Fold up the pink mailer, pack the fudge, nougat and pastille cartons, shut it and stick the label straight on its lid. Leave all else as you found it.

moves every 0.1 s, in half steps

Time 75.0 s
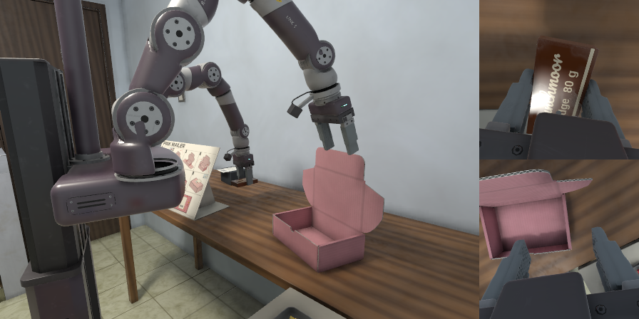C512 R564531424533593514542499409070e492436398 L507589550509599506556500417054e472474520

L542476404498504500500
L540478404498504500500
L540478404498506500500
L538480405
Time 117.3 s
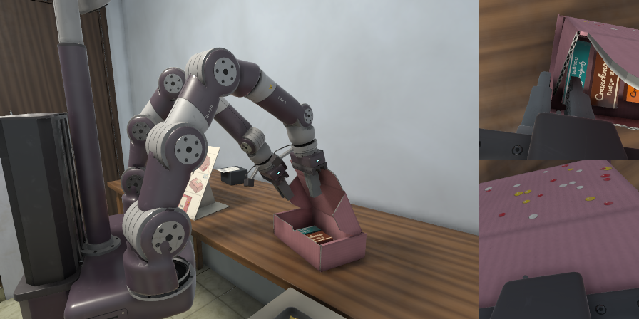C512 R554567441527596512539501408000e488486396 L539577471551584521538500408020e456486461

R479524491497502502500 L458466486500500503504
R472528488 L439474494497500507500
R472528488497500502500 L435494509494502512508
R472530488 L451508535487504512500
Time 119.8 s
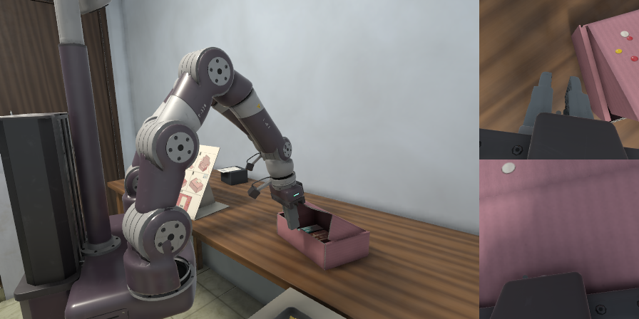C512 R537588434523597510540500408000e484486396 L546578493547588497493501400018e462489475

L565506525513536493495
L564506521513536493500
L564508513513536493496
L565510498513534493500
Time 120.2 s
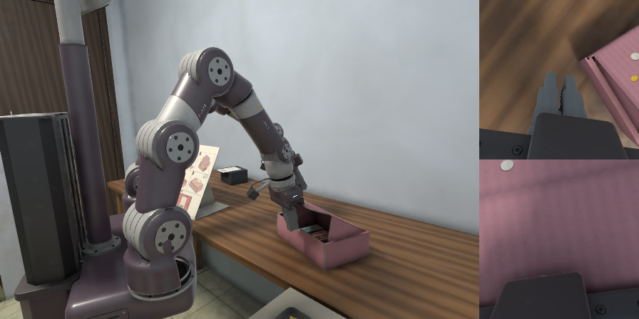C512 R536588434522597510540500408000e484486396 L560580497548587492467510406008e472497480

L569512480513532493500
L569518453511528495500
L567522429508524494500
L565520419506522495500
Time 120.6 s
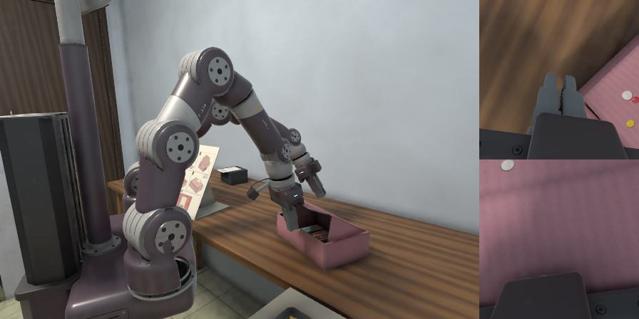C512 R536588434523597510540500409000e484485396 L574585486549586489450518415008e483506478

L563520416506522495492
L561522414506524495500
L560522415506522495500
L543524420505516496500
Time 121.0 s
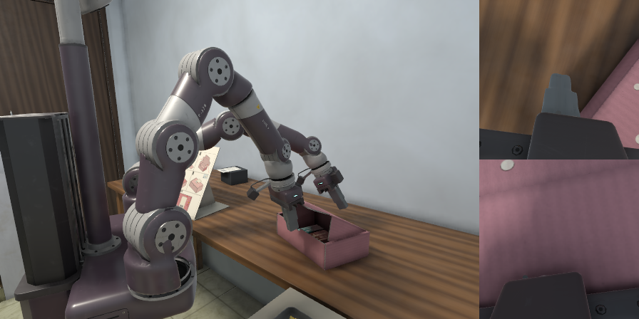C512 R536588434523597510540500409000e484485396 L587590469548586486438523425000e492518471

L524526424503512498500
L506526429
L493526439
L490516463
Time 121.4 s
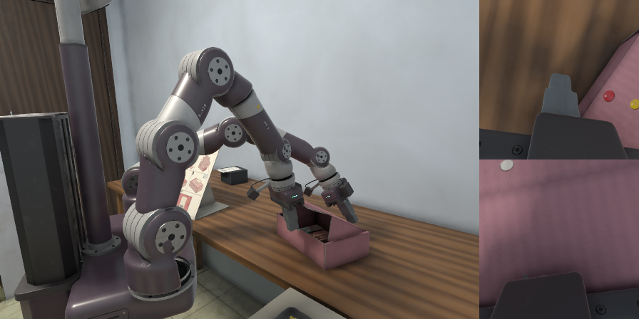C512 R536588434523597510540500408000e484486396 L588596455548586485435524428000e495522464

hold
hold
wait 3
L498498501
L497498502
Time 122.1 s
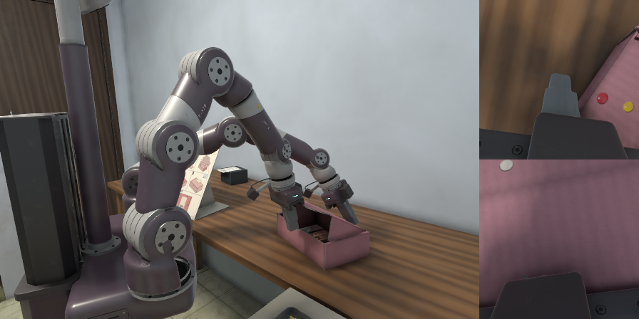C512 R536588434522597510540500408000e484486396 L588596455549586484435524428000e495522463

hold
hold
hold
L493496500
R498502501 L487494499
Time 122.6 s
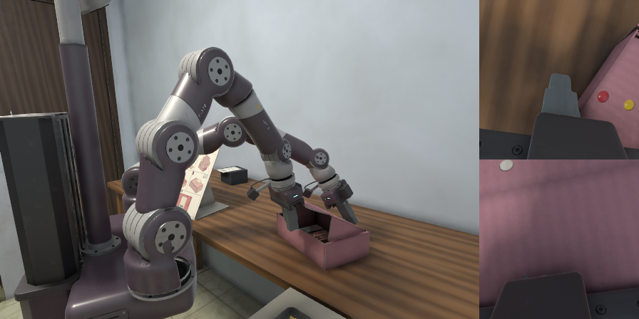C512 R536588434522597510540500409000e484486396 L587596455548586484435524428000e495521463

R501512502 L490494500
R504526502
R507534503
R508536504498500501500
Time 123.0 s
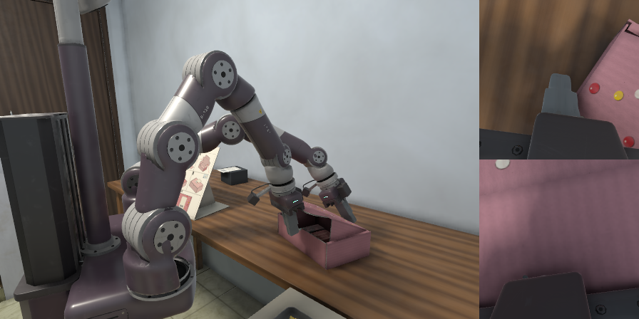C512 R537592434523597510541500409000e487487398 L586595455549586484435524428000e494520463

R511534505498500504500
R515532507496500508500 L493506497
R519526509492500516500
R519520509489500525500
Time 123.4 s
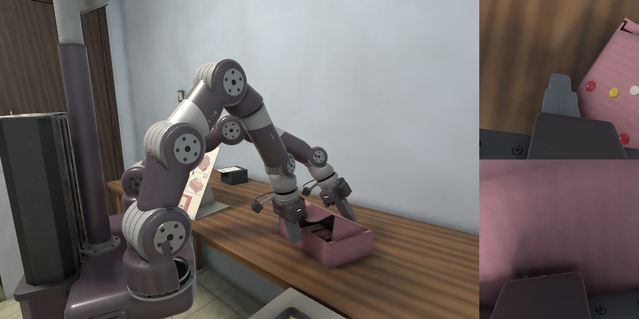C512 R539599435519598509541500409000e492491401 L587594456550586485435525428000e494520463

R516514508485500530500
R516508508487502529500
R509504506491502521500
hold
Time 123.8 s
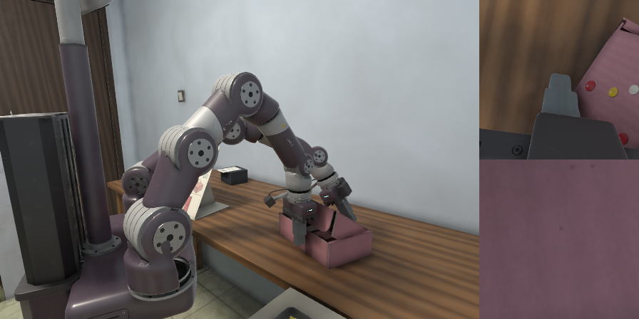C512 R541601436502600501541500409000e499496405 L587594455549586484435524428000e494520463

R500498500
hold
L496508498500498500500
R504506502500498503500 L504512502
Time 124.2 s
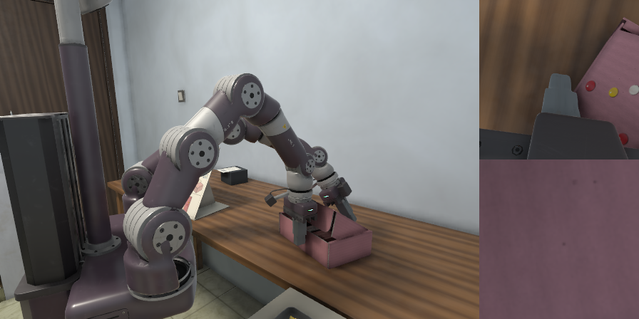C512 R541601436501600501541500409000e500497405 L587594455549586485435524428000e494520463

R508516504 L513518505500498500500
R504524502 L516528506
R496528498 L516536501
R489528495 L513544498
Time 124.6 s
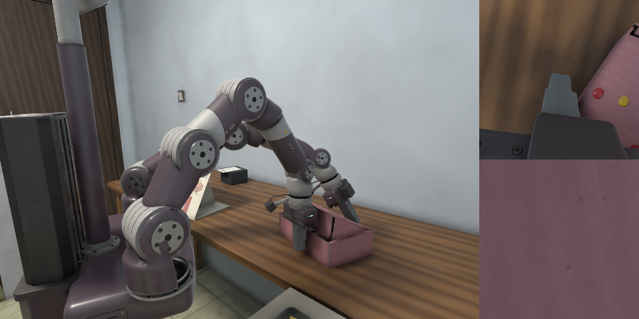C512 R541606436501600501542500409000e502499407 L590597456549586485436524427000e496524464

R491524494 L515548497
R492516496498500501500 L512532499
R492508496 L510528500
hold
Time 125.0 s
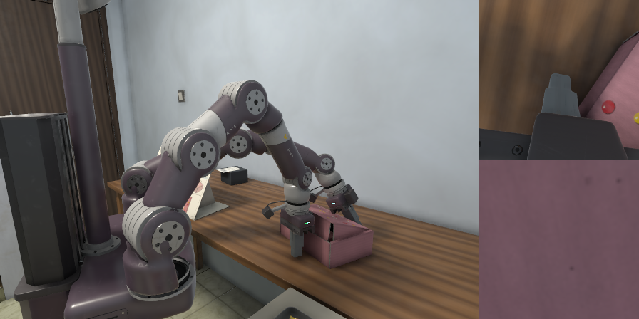C512 R539609435501600500542500409000e502500407 L592601457547587485435522427000e499530464

R501500502
hold
hold
R490468497502498496510
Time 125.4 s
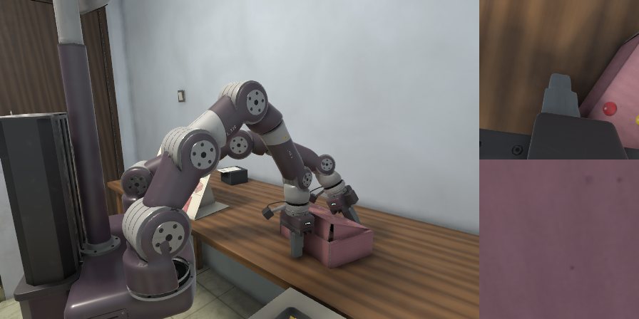C512 R539609435501600500542500409000e502500408 L592602457547587485435522427000e499531464

R485436493505498489519
R489412495507500485500
R500400500508500484513 L500500500
R505396504507500483500 L498476514500498497500
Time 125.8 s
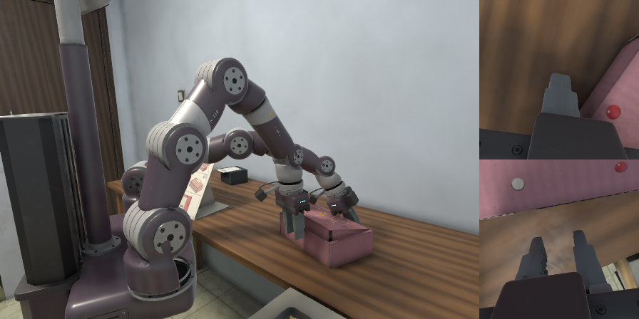C512 R538591434512599506542500409032e491490400 L593602457548586485435523427000e499531464

R510396507507500483521 L495448531500496497510
R523404518509500481500 L482438550497488500508
R539422531509500481514 L467448563494480502514
R562458544507500485500 L457460570494474505500
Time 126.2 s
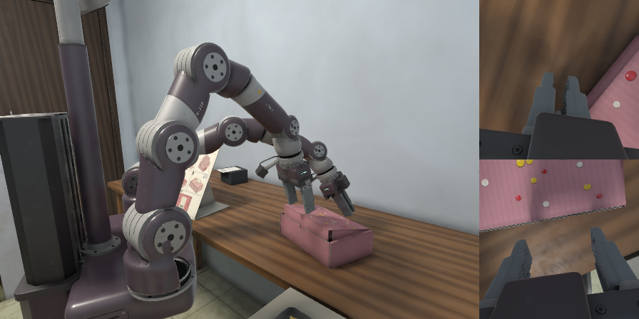C512 R544572439525596512542500409067e482484394 L588591468549586488444521420014e495522468

R575494550503500490503 L452464574492470506509
R558530537 L450466575490470507500
R532554521 L449464573490470507507
R506566505 L448462572493470507500
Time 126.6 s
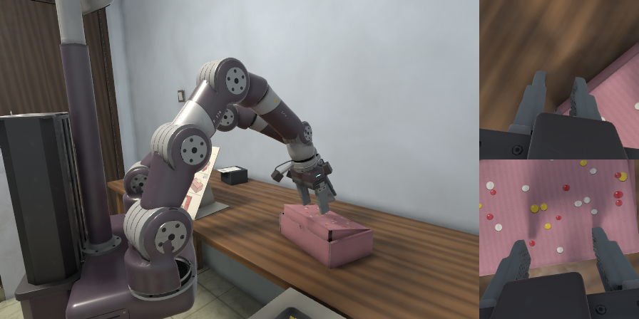C512 R555580446527595512542500409070e492490401 L578584484548588492462513408030e487511474

R489570495 L451466565492470506503
R488560494502500499500 L466474539484472504500
R492544496 L484484509475474503500
R495524496 L495488494472474503500
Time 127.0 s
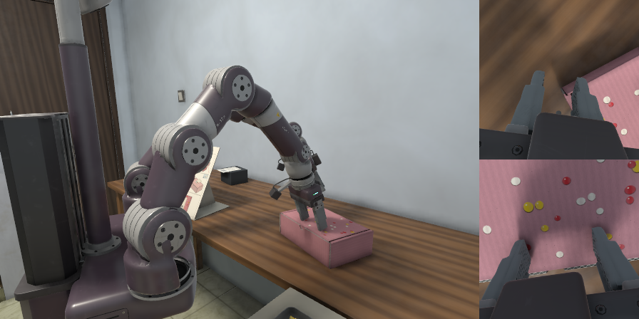C512 R554591446528595513542500409070e495493404 L572579490547588490481499402033e482506478

R498502497 L495488489473474500505
R499466488 L493486490473474500500
R501434477502500499489 L493486490473476500503
R505422459 L495488489473476500500
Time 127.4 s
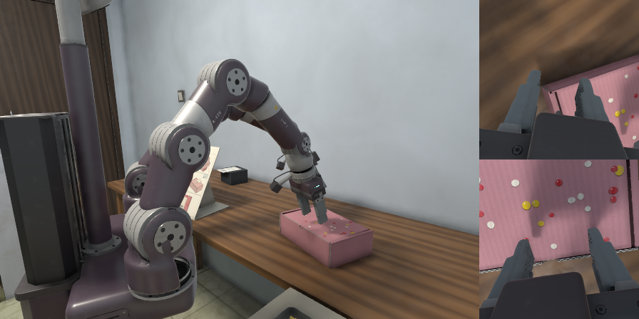C512 R554582442528595514542501409059e492490400 L571577489550585481500479402041e480504480

R512426445499500498488 L495488489472476498500
R517426438499500498500 L496486491472474498500
R518428436500500497490 L496486491473474500505
R517428434 L496488491473476500500
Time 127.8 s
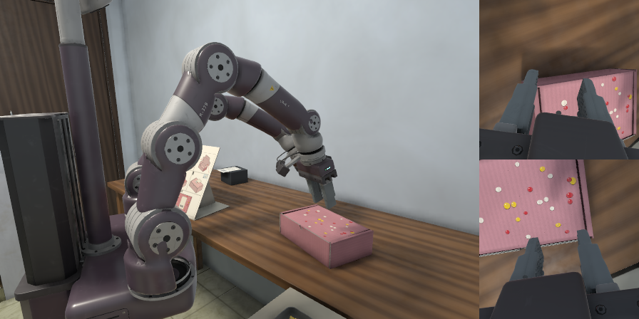C512 R557567429530594514543500409040e486484391 L571574487554580474517459410046e478503481

R517428434500500497490 L494486492472476498500
R518428436 L494486492470476499500
R516432440 L495486494473476500505
R511456460 L497486492473476500500
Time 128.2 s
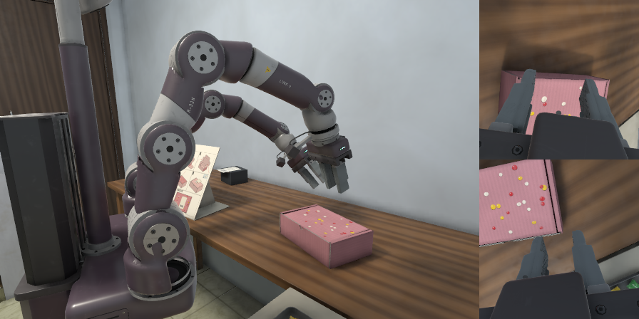C512 R561553416531594515543500410030e481481384 L570572485560574468532442425051e476501482

R504484485 L497486492472474498503
L495488494472474498500
L495484494473476500500
L494486492473476500500
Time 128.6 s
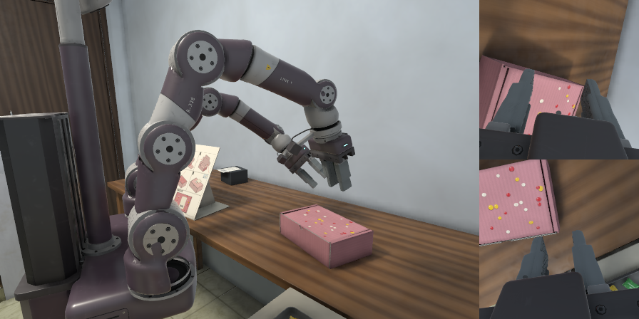C512 R561552416531594514543500409030e481481383 L570569484566566466544428446054e474499482

Re503502500 L495486494472474498500e493486500
L495486494472476498500
L495486494473476500503
L496486495473476500500
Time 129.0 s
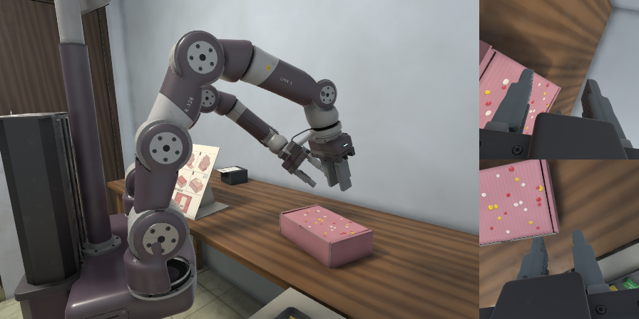C512 R561552416531594514542500409030e481481383 L569566482573559466551419471057e472497481

L496486495473474500500
L495486496472474498500
L494484495472476498500
L495486494473476500500
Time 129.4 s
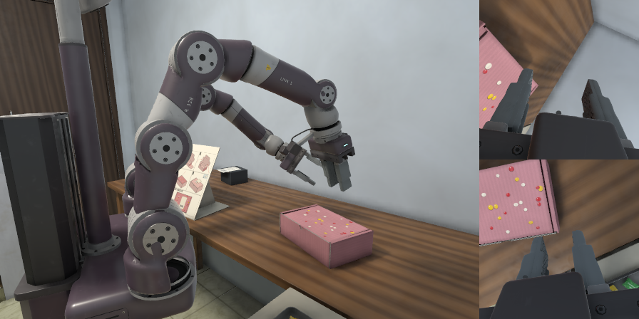C512 R561552416531594514542500409030e481481383 L568564482580551469554416499057e469495480

R497498500 L495486494473476500500
L496486495473476500500
L495488496473476500500
L496492498483484500500
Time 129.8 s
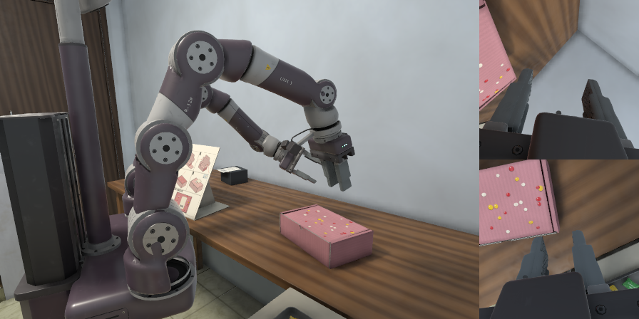C512 R561552416531594514542500409030e481481383 L568562481585546473552418525057e467493478

hold
hold
hold
R497490500e500492500 L497488500e501492502
R497474500e500476500 L497474500e501478502
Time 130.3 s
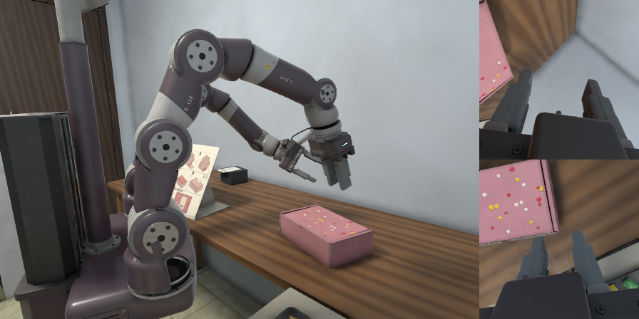C512 R561550416531594514542500409030e481479383 L568559481585546474552418525057e466491478

R497458500e500462500 L497458500e501464502
R499448498e500456500 L497448500e499456498
R499446498e500456500 L499444498e497454500
R497452500e500458500 L499450498e500456500
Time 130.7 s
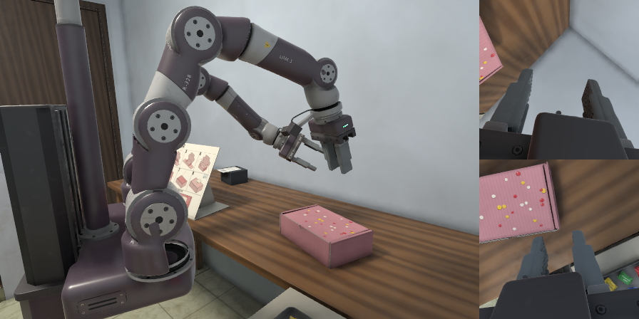C512 R561540416531594514542500409030e481472383 L568549481585546474552418525057e466483477

R497456500e500458500 L499456498e501458502
R500456500e500458500 L498458501e503460500
R500456500e500458500 L498456501e501460502
R497458500e500458500 L497458500e503460500
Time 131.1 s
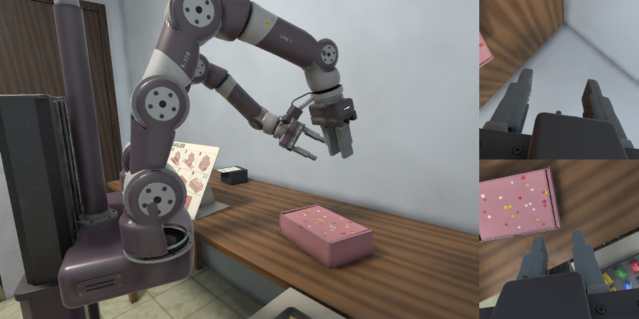C512 R561531416531594514542500409030e481463383 L568540481585546474552418525057e466474477

R497470500e503458500 L497468500e507464503
R497484500e503474500 L497484500e507478503
hold
hold
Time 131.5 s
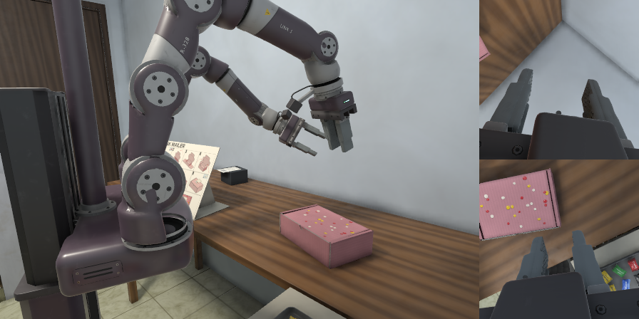C512 R561529416531594514542500409030e481457383 L568538481585546474552418525057e467469478

hold
hold
hold
B499503500
L499498498 B497509501
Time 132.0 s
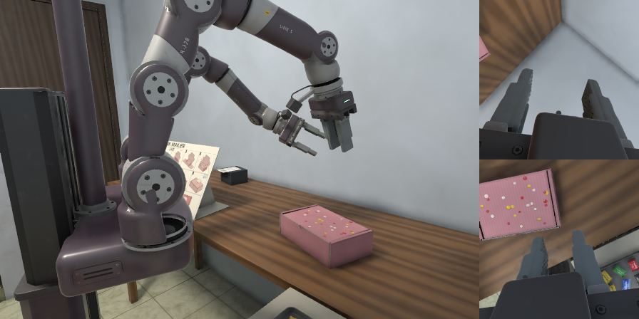C512 R561529416531594514543500409030e481457383 L567538481585546474552418525057e466469478

B495517502
B493525503
L493496507499500498500 B491532504
B489538504
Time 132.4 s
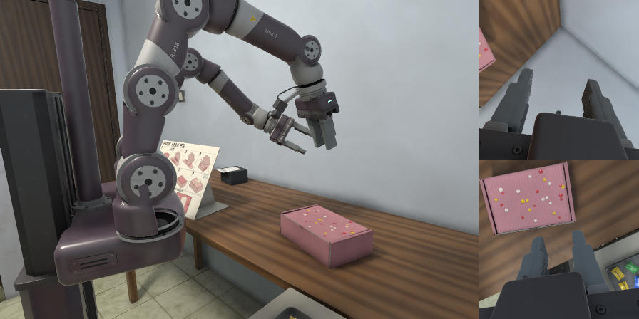C512 R553529427530594515543500410030e475457392 L559538492585545475551418526057e459469486

B487544505
L497498500 B486549506
B484554506
B482559507
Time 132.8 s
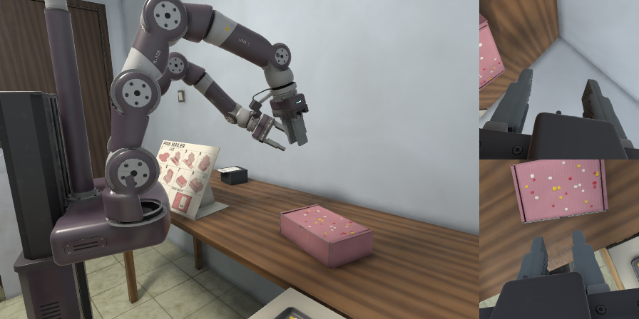C512 R539529446530594515545500411030e462457409 L544538511586545476551418527057e445469503

B481563507
B481566508
B480568508
B479569508
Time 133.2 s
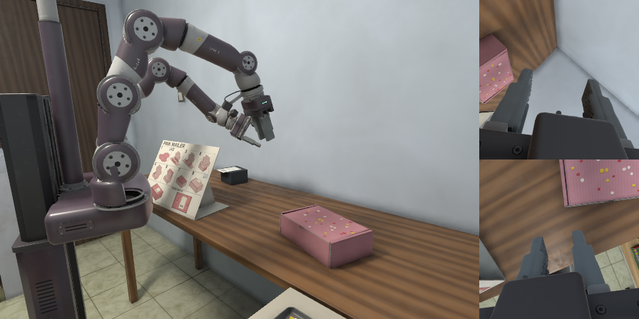C512 R519529472530594516547500412030e443457432 L523538537586545478550418528057e424469526

B479570508
B479570508
B480569508
B480568508
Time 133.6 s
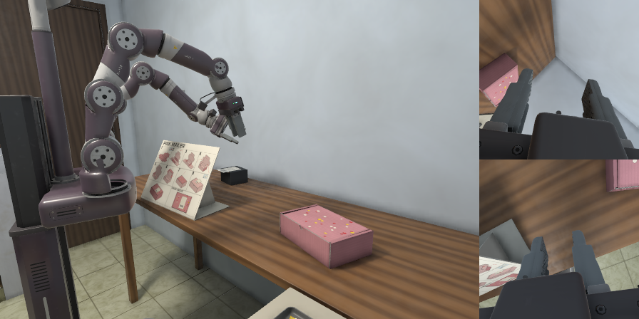C512 R498528498530594516549500413030e423457457 L500538564587545480549418529057e402469550

B481566508
B482562507
B483558507
B484554506
